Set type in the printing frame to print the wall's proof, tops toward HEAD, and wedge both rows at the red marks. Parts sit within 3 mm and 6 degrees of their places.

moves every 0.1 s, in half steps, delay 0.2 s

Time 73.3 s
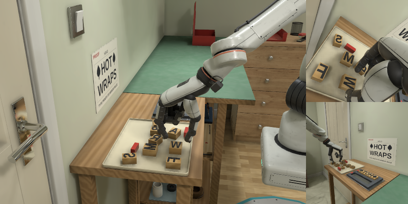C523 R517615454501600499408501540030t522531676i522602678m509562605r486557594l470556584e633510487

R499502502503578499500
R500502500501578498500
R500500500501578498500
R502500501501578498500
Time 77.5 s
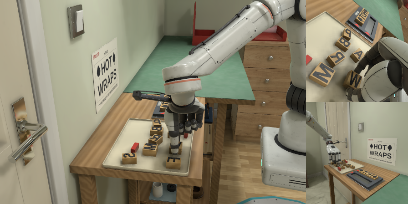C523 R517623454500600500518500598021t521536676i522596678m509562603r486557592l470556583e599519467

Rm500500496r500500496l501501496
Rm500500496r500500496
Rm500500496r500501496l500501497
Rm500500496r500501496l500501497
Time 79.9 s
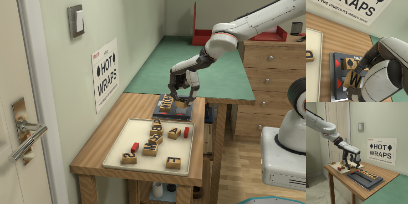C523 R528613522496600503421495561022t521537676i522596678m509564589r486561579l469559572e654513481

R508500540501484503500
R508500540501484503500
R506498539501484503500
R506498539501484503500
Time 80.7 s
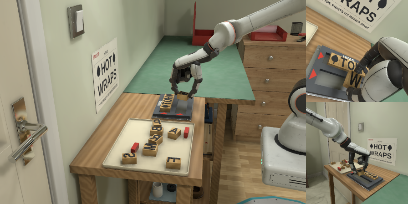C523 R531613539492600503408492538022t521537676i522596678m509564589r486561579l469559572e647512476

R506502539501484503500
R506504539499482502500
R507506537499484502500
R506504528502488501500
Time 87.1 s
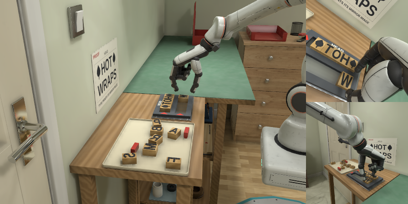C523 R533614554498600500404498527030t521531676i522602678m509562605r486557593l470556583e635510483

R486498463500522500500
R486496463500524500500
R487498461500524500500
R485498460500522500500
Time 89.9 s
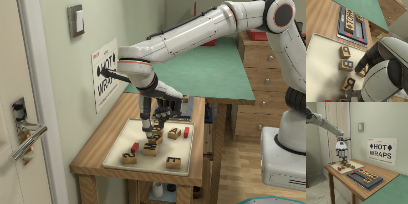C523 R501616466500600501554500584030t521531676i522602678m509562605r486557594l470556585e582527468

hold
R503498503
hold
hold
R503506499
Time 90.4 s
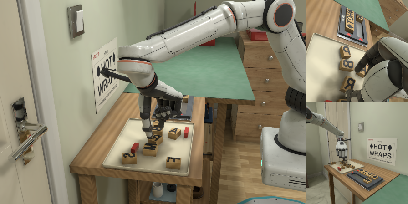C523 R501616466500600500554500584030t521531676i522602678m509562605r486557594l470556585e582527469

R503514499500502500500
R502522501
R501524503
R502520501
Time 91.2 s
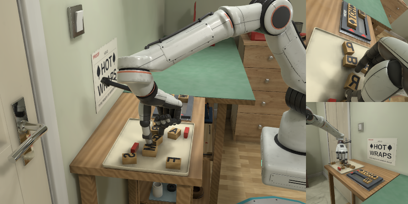C523 R501623466500600500554500584030t521531676i522602678m509562605r486557594l470556585e580529468

hold
Rt500503500i499498500
Rt500508500i499492500
Rt500501500i500499500
Rt501505499i501495499m500500498r500500498l500500498
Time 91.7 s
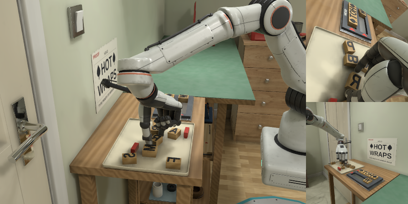C523 R501624466500600500554500584028t521533676i521601678m509562605r486557594l470556585e580529468

Rt500503500i500495500m499500500r499500500l501500500
Ri499496500m500500501
Rt500501500i500499500m500500501
Rt501504499i501496499m500500497r500501497l500500497
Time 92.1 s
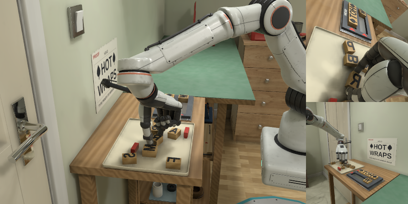C523 R501624466500600500554500584022t521536677i521597678m509562605r485557594l470556584e580529468

Rt500506498i501494498m500499495r501500496l501500496
Rt500508498i500492498m500500495r500500496
Rm500500495r500500496l501501496
Rm500500496r500500496
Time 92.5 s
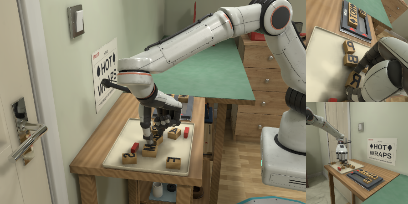C523 R501624466500600500554500584020t521537676i522596678m509561600r486557590l470556581e580529468

Rt501507499i501493499m500500496r500501496l501501497
R504496501m500500496r500501496l500501497
R504488501m500500496r500501496l500501497
R502478501t500507499m500500496r500501496l500501497
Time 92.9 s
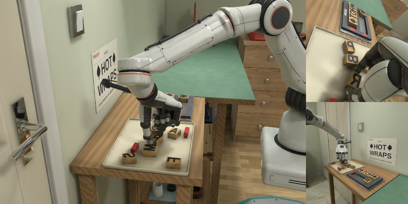C523 R501624466500600500554500584020t521537676i521596678m509562595r486557586l470557577e580529468

R501468503
R503460503m500501497r499502498l500501498
R506460513500492500500
R511468528501480498500m500502499r499502498l500501499
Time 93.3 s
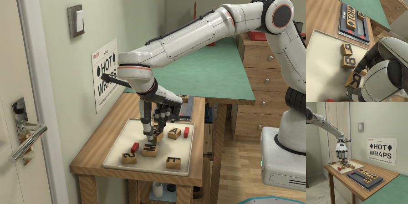C523 R501617466500600500554500584021t521537676i521596678m509562590r486559581l469558573e582527469

R521480551501464498500
R530488574503448499500
R536492589504436500500
R541494595504432500500
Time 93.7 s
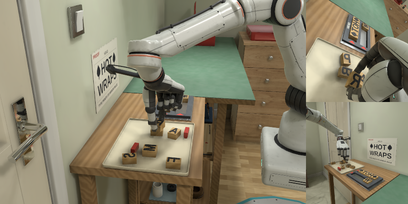C523 R505613476501600500531499595021t521537676i521596678m509564589r485560580l469560572e593520474

R542496597506430502500
R541498595506430502500
R543498596506430502500
R543498596506430502500
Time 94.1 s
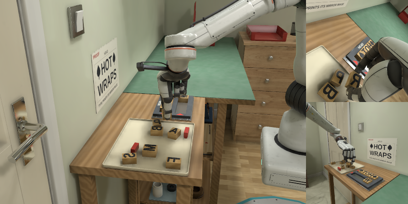C523 R513613497500600503478497598021t521537676i521596678m509564589r485560580l469560572e619511484

R540498590505434504500
R538498585505440504500
R530498567503452503500
R523498547503466503500
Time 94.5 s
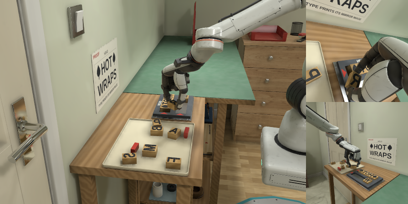C523 R520613516497600504434495575021t521537676i521596678m509564589r485560580l469560572e643511486

R516498536503476503500
R513498533501478503500
R514500531501478503500
R514500531501480503500
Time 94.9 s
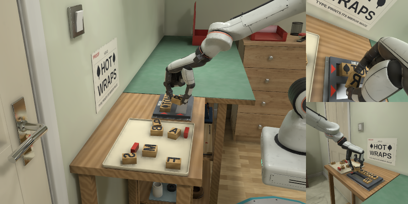C523 R524613525495600504419494558021t521537676i521596678m509564589r485560580l469560572e649512482

R514498531501480503500
R512500530501480503500
R513502528501482503500
R511502528499482502500
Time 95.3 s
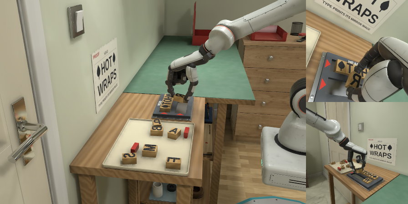C523 R526613532493600504411492544021t521537676i521596678m509564589r485560580l469560572e649512478

R511502526500482500500
R511502526500482500500
R509502527501482503500
R509504527501480503500
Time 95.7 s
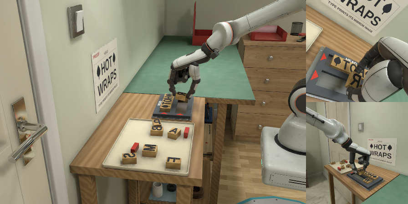C523 R529614537492600503406491532021t521537676i521596678m509564589r485560580l469560572e646512477

R511508528499480502500
R508506518499488502500
R502502505500496500500
hold
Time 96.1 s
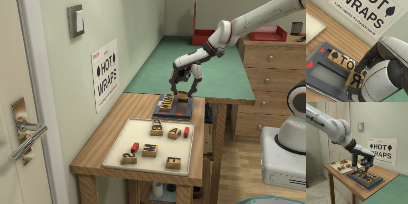C523 R530615543490599502403490520021t521537676i521596678m509564589r485560580l469560572e641511479

hold
hold
hold
hold
R500500500
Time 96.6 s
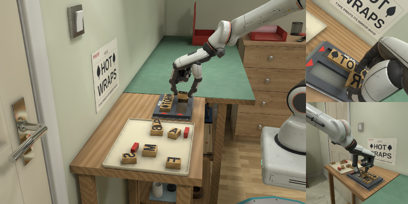C523 R530615542490600502402490519021t521537676i521596678m509564589r485560580l469560572e641511479

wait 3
R500508500504500501500
R501518503508502501500
R502522501
R502518501
R500514500
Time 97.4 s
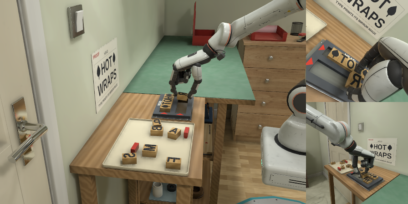C523 R530618543490599506403489520021t521537676i521596678m509564589r485560580l469560572e641511479

R502508501
R507504498
R511500498
R507500498500500496500
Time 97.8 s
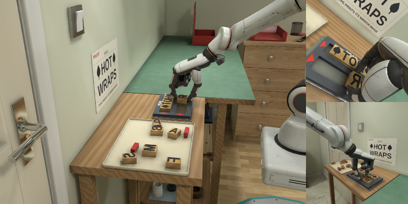C523 R531620543490599506403489520021t521537676i521596678m509564589r485560580l469560572e640511480

R500500500499500491500
R497502501499500491500
R499502502498500493500
R500500506
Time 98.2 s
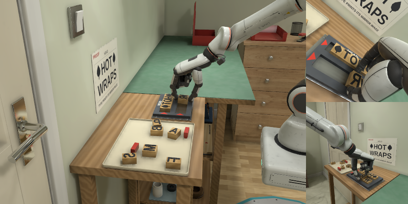C523 R531620543494600506402493520021t521538676i521597678m509564589r485560580l469560572e640511480

R498500510
hold
hold
hold
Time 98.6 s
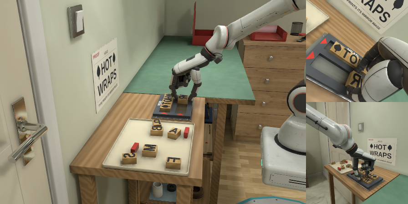C523 R531621544496600505402495520021t521538676i521597678m509564589r485560580l469560572e638510482

R502498501
Rt500505499i501494499
Rt500502500i500498500
Rt500499500i500501500
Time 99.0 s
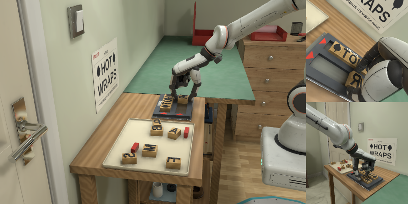C523 R531621544496600505402495520021t521538676i521597678m509564589r485560580l469560572e638511481

Rt500499500i500501500
Rt500498500i500502500
Rt500498500i500502500
hold
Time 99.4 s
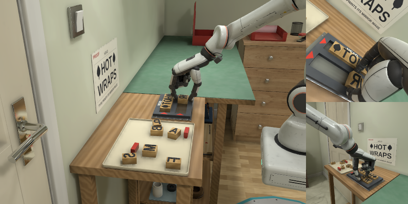C523 R531621544496600505402495520024t521536677i521599678m509564589r485560580l469560572e638511481

Rt500498500m500498507r500500504l501497504
Ri500499500m500499508r500498505l500498504
R500498504m500500508r500497510l501498508
R503496508m500499508r500500506l501499505
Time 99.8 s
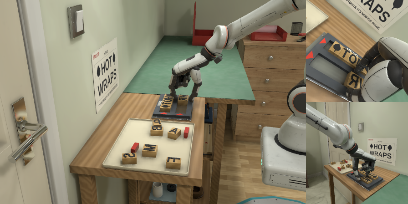C523 R531621544496600505402495520026t521534677i521600678m509562595r486559583l469557576e638511481

R504494512m499499507r500501505
R503492514r500500503l500500502
R503490514m500500503l500500502
R503484510r500499502l500500502
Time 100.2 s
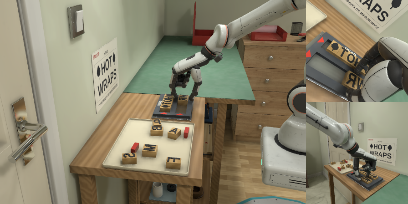C523 R532620546496600505402495520026t521534677i521600678m509561603r486559590l469556581e638510481

R502480505r500499502l501500502
R502480501
R500488500l501499501
hold
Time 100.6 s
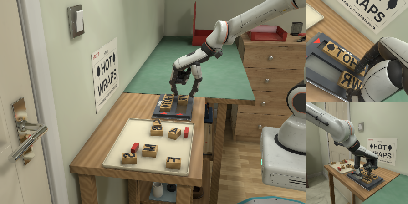C523 R532617548496600505402495520025t521534677i522600678m509561605r486557593l469556584e638511481

hold
hold
R499492487500510500500t501498500i500502500
R497484475500520500500t501497500
R494486470501522498500
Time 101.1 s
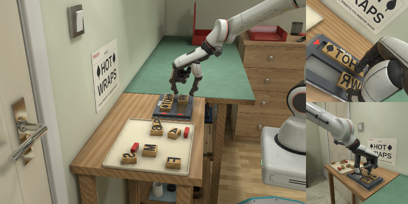C523 R532616547496600505402495521026t521534677i522600678m509561605r486557594l470555584e640511480

R494494470499522497500t500499500
R493498469498524499500
R493498469500524500500
R494496470500522500500
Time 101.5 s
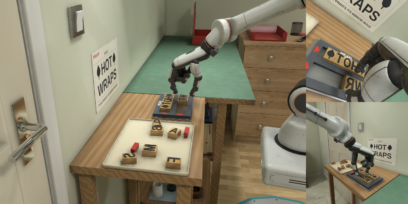C523 R531614541498600505407496537029t521531677i522601678m509561606r486557594l470555584e645512478

R494498470500522500500
R493498467500526500500
R492500465500528500500
R492498465500528500500
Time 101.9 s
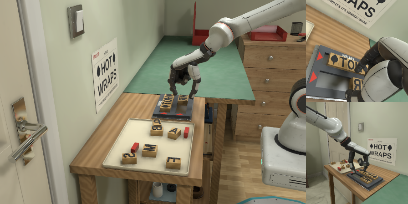C523 R529613534498600505415496553029t521531677i522602678m509561606r486557594l470555584e649512479

R491500467498528499500
R490500466498528499500
R489500455498534499500
R486498435498548499500
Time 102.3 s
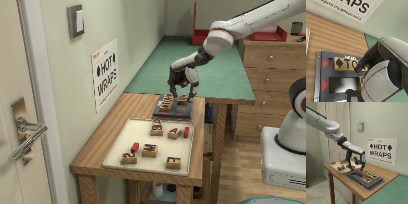C523 R528613526499600505429496570029t521531677i522602678m509561606r486557594l470555584e649512483

R482500418498562499500
R479502409498570499500
R477502403496574499500
R477504397494576498500
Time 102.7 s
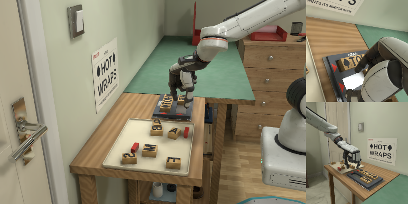C523 R525613512499600504461496592029t521531677i522602678m509561606r486557594l470555584e635510487

R479506398494576498500
R480508400494574500500
R483510410494568500500
R487514433494552500500
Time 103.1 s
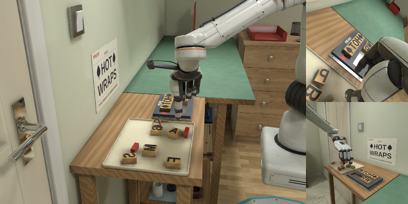C523 R520613492499600503511497599029t521531677i522602678m509561606r486557594l470555584e615512482

R492514459494532498500
R499510480494514498500
hold
hold
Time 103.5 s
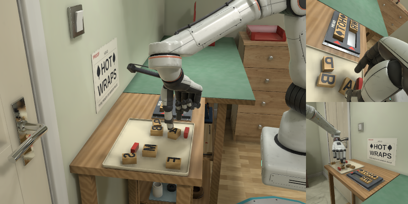C523 R517615477500600502550498587029t521531677i522602678m509561606r486557594l470555584e598518475

hold
R501506503
R501514503498500499500
R501522503
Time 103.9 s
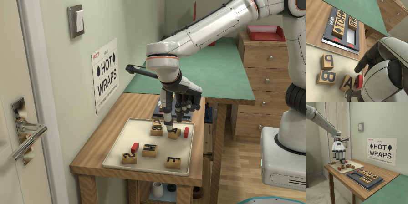C523 R517616476500600501550499587029t521531677i522602678m509561606r486557594l470555584e598518475

R501522503497500501500
R502520501
R502516501
R502512501500500500500
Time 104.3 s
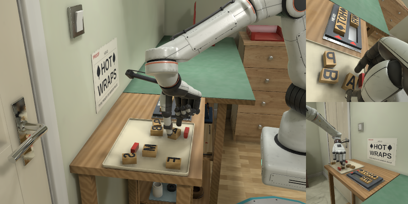C523 R517621477500600500550500587029t521531677i522602678m509561606r486557594l470555584e596518475

R502508501
hold
hold
Rt500503500i500496500
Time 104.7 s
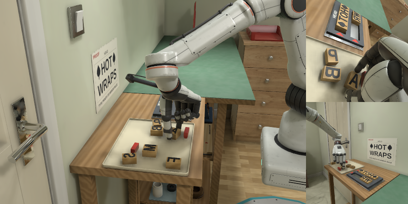C523 R517624476500600500550500587029t521531677i522602678m509561606r486557594l470555584e595519474

Rt500505500i500494500
Rt500505500i500494500
Rt500504500i500494500
Rt499500500i500498499
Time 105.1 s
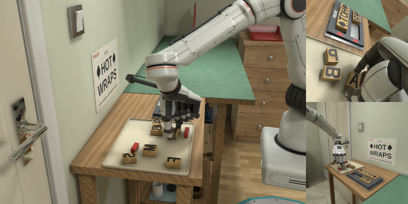C523 R517623476500600500550500587023t522535677i522597679m509561606r486557594l470555584e595519475

Rt500504499i500495498m500500498r500500499l500500499
Rt501508498i501492498m500499495r500500496l501500496
Rl501501496
Rm500500495r500500496l501501496
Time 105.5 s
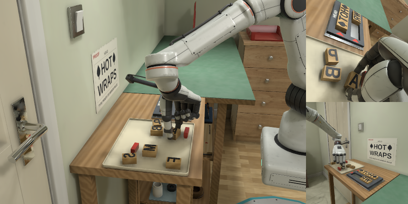C523 R517623476500600500550500587021t521536676i522595678m509561603r486557592l470555583e595519475

Rm500500495r500500496l501501496
Rm500500495r500501496
Rm500500496r500501496l500501497
Rm500500496r500501496l500501497
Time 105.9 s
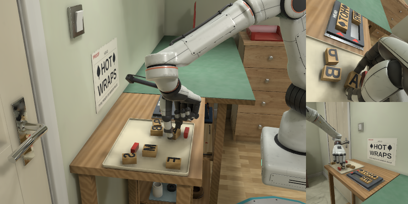C523 R517623476500600500550500587020t522536676i522595678m509561596r486557587l470557577e595519475

Rm500500496r500501496l500501497
hold
R503498503m500502498r499501497l500501498
hold
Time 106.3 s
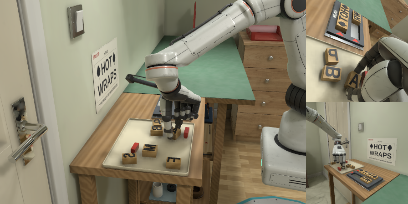C523 R517623476500600500550500587020t522536676i522595678m509561592r486558582l470558574e595519475

Rm500502498r499502498l500501499
hold
hold
R502488501
R502478501
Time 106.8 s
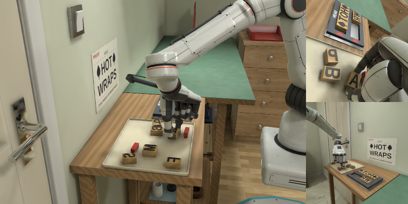C523 R517623477500600500550500587022t522536676i522595678m509563589r485560580l469559572e595519475

R503466503
R502462505500498500500
R504462512500490500500
R506468524502478501500
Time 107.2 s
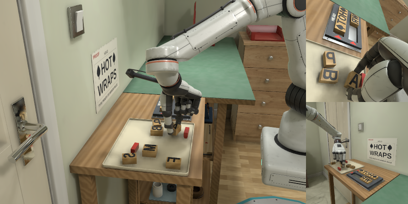C523 R517617477500600500550500587022t522536676i522595678m509563589r485560580l469559572e598518475

R511480545503460499500
R515490566503442499500
R519494580504430500500
R519496584506422502500
